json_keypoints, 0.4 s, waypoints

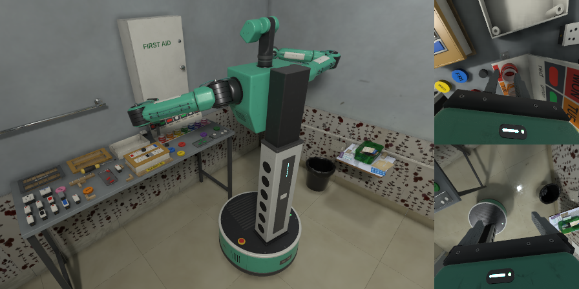R 405 -363 1075, 0 0 -100, -1 -100 0, 110. L 580 451 838, 0 0 -100, 97 -24 0, 34. Base. Camera -866 780 1605, 75 -40 -53, -49 -87 -3
{"right": {"points": [404.1, -362.3, 1195.2, 405.1, -297.7, 1075.0, 404.0, -427.7, 1075.4]}, "left": {"points": [579.6, 450.9, 957.5, 606.3, 444.1, 837.6, 553.5, 457.1, 837.4]}, "base": [0.0, 0.0, 0.000]}

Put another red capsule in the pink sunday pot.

{"right": {"points": [403.3, -361.7, 1195.7, 404.4, -297.1, 1075.5, 403.3, -427.1, 1075.9]}, "left": {"points": [520.2, 583.8, 967.8, 545.8, 582.9, 847.8, 494.5, 583.0, 847.8]}, "base": [0.0, 0.1, 0.000]}
